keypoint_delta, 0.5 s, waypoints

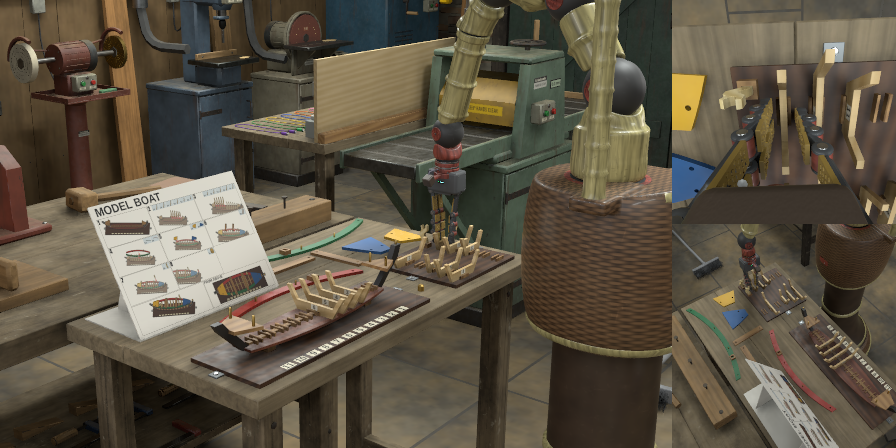R 288 794 2488, 0 100 -1, 78 -1 -63, 25. Camera 828, 0 29 96, 100 0 0

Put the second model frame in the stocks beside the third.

R500503500519500484480501516
